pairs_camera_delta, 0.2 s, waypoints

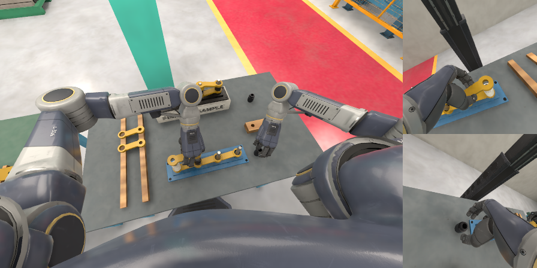R 264 56 628, 0 47 88, -28 85 -45, 48, tips 15 15 124, 24 78 126, 6 78 126, -10 40 66, -21 40 59. L -63 84 555, -22 50 84, -30 -85 43, 21, tips 16 -29 124, 23 -66 125, 7 -66 125, -10 -43 56, -22 -42 51. Base. Head -9 62. Camera 661, 0 -47 -88

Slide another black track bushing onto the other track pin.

R: position x=-2 y=+3 z=+5 rotation rx=+0.2 ry=+0.3 rz=-0.2 grip=-1 thumb thumb_x=+0 thumb_y=+0 thumb_z=+0 index index_x=+0 index_y=+0 index_z=+0 middle middle_x=+0 middle_y=+0 middle_z=+0 ring ring_x=+0 ring_y=+0 ring_z=+0 little little_x=+0 little_y=+0 little_z=+0 | L: position x=+6 y=+10 z=+6 rotation rx=-1.0 ry=+1.3 rz=+3.1 grip=-15 thumb thumb_x=+2 thumb_y=-32 thumb_z=-14 index index_x=-2 index_y=+17 index_z=-6 middle middle_x=-1 middle_y=+17 middle_z=-7 ring ring_x=+0 ring_y=+0 ring_z=+0 little little_x=+1 little_y=+0 little_z=+0 | base forward=+0 left=+0 turn_left=+0.0
